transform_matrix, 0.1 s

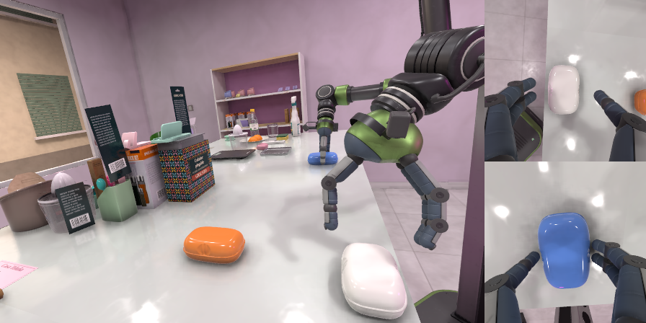R 284 -429 25, 6 -6 -100, -71 -70 0, 79, tips 0 -48 145, 12 48 147, -12 48 147. L 668 89 91, 37 22 -90, 66 -74 9, 88, tips 0 53 146, 12 -52 146, -12 -52 146. Camera 923 284 264, -37 -90 -23, -90 41 -12
right matrix: 0.701 -0.710 0.062 0.284 -0.708 -0.704 -0.060 -0.429 0.087 -0.002 -0.996 0.025; gripper: 0.079; thumb: 0.000 -0.048 0.145; index: 0.012 0.048 0.147; middle: -0.012 0.048 0.147
left matrix: 0.650 0.662 0.374 0.668 0.632 -0.744 0.219 0.089 0.423 0.094 -0.901 0.091; gripper: 0.088; thumb: 0.000 0.053 0.146; index: 0.012 -0.052 0.146; middle: -0.012 -0.052 0.146

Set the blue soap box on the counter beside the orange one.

right matrix: 0.701 -0.711 0.062 0.284 -0.708 -0.704 -0.061 -0.429 0.087 -0.002 -0.996 0.023; gripper: 0.071; thumb: 0.000 -0.043 0.145; index: 0.012 0.043 0.147; middle: -0.012 0.043 0.147
left thumb: 0.000 0.054 0.145
